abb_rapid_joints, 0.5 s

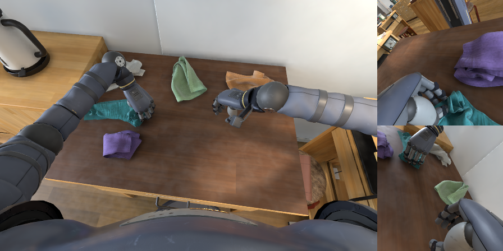R joints 58 53 -85 120 42 -49 35, 449 -121 902, 0 0 -100, 75 67 0, 30, tips 15 25 125, 21 69 126, 4 69 126, -12 70 122, -27 72 109. L joints 42 26 -44 68 76 -101 -108, 493 186 826, 4 4 -100, 72 69 6, 2, tips 18 -41 123, 25 -57 126, 4 -58 125, -13 -53 122, -28 -53 109. Torso joints 764. Base. Head 0 62. Camera 115 0 1456, 47 0 -88, 0 -100 0
T_ROB_R: MoveAbsJ [57.7,53.3,-85.1,120.1,42.5,-49.5,35.1], vmax, fine, tool0;
T_ROB_R: g_MoveTo 29.9;
T_ROB_R: Set_thumb [15.2,24.5,124.5];
T_ROB_R: Set_index [21.1,69.4,125.9];
T_ROB_R: Set_middle [4.0,69.4,125.7];
T_ROB_R: Set_ring [-12.3,69.9,121.6];
T_ROB_R: Set_little [-27.5,71.5,109.1];
T_ROB_L: MoveAbsJ [41.9,25.8,-44.4,67.7,75.9,-100.8,-108.5], vmax, fine, tool0;
T_ROB_L: g_MoveTo 1.8;
T_ROB_L: Set_thumb [17.9,-41.0,122.7];
T_ROB_L: Set_index [25.4,-57.3,126.0];
T_ROB_L: Set_middle [4.0,-58.3,125.5];
T_ROB_L: Set_ring [-12.6,-52.7,121.9];
T_ROB_L: Set_little [-27.7,-52.8,108.9];
Set_torso [763.7];
Set_base [0.0,0.0,0.0];
Set_head [0.0,62.0];

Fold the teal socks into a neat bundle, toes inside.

T_ROB_R: g_MoveTo 29.7;
T_ROB_R: Set_thumb [15.4,24.5,124.5];
T_ROB_R: Set_index [21.0,69.5,125.9];
T_ROB_R: Set_middle [4.0,69.5,125.7];
T_ROB_R: Set_ring [-12.3,70.0,121.6];
T_ROB_R: Set_little [-27.5,71.7,109.1];
T_ROB_L: MoveAbsJ [42.3,28.3,-39.1,67.1,81.3,-102.6,-104.0], vmax, fine, tool0;
T_ROB_L: g_MoveTo 0.0;
T_ROB_L: Set_thumb [19.3,-68.5,108.9];
T_ROB_L: Set_index [20.0,-37.7,117.7];
T_ROB_L: Set_middle [4.3,-47.9,120.8];
T_ROB_L: Set_ring [-12.5,-51.0,121.6];
T_ROB_L: Set_little [-27.7,-51.7,108.9];
